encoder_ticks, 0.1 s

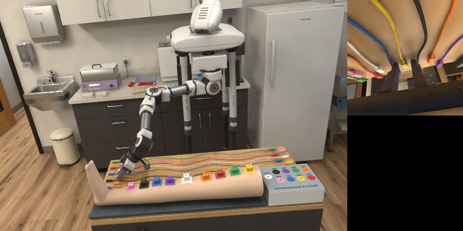R joints 75 93 -109 76 -124 76 -79, 708 -523 877, 0 -65 -76, 100 0 0, 25. Torso joints 663. Base. Camera 1872 -174 1712, -91 -4 -42, 0 100 -9
2903,3107,806,2917,633,2917,1154,25,663,0,0,2048

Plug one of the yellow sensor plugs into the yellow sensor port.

2903,3107,806,2917,633,2917,1153,0,663,0,0,2048
